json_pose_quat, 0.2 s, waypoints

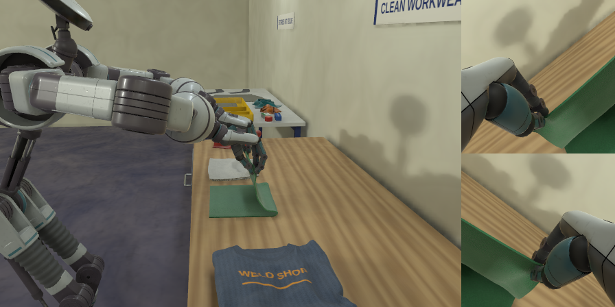R 732 -91 973, 33 -1 -94, 94 9 33, 0, tips 21 49 154, 31 64 155, 6 63 153. L 739 155 974, 32 -2 -95, -93 19 -32, 0, tips 20 -49 153, 32 -61 155, 6 -63 155. Base. Camera 542 -1377 1417, 8 95 -29, 100 -8 0
{"right": {"position": [0.732, -0.091, 0.973], "rotation": [0.126, 0.667, 0.726, 0.110], "gripper": 0.000, "thumb": [0.021, 0.049, 0.154], "index": [0.031, 0.064, 0.155], "middle": [0.006, 0.063, 0.153]}, "left": {"position": [0.739, 0.155, 0.974], "rotation": [0.119, -0.627, 0.762, -0.109], "gripper": 0.000, "thumb": [0.020, -0.049, 0.153], "index": [0.032, -0.061, 0.155], "middle": [0.006, -0.063, 0.155]}, "base": [0.000, 0.000, 0.000]}

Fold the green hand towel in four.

{"right": {"position": [0.699, -0.089, 0.947], "rotation": [0.129, 0.666, 0.726, 0.111], "thumb": [0.025, 0.077, 0.142], "index": [0.028, 0.043, 0.146], "middle": [0.006, 0.056, 0.150]}, "left": {"position": [0.706, 0.157, 0.947], "rotation": [0.121, -0.626, 0.762, -0.111], "thumb": [0.024, -0.074, 0.144], "index": [0.028, -0.044, 0.147], "middle": [0.007, -0.053, 0.150]}}
